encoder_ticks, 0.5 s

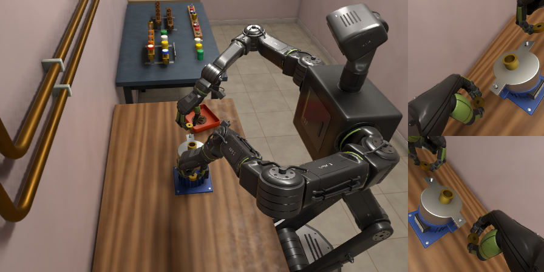R joints 93 69 -101 118 -114 50 -144, 471 -250 957, 1 0 -100, 93 38 1, 21, tips 15 25 124, 24 61 125, 5 62 125, -9 41 57, -21 40 52. L joints 102 25 -111 110 57 -58 78, 483 13 957, 0 1 -100, -94 35 0, 22, tips 14 -26 124, 24 -62 126, 7 -64 125, -10 -41 58, -22 -41 53. Torso joints 431. Base. Camera 552 734 1772, -11 -74 -66, -99 13 2
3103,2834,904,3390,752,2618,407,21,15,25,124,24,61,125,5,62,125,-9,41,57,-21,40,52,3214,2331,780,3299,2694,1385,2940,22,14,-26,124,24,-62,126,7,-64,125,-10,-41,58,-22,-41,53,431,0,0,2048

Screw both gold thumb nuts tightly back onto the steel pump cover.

3158,2753,952,3376,895,2670,288,7,17,42,120,22,53,122,6,55,122,-10,43,56,-22,42,50,3268,2269,835,3259,2823,1414,2804,8,17,-37,122,22,-54,123,6,-59,123,-11,-43,55,-22,-42,51,431,0,0,2048
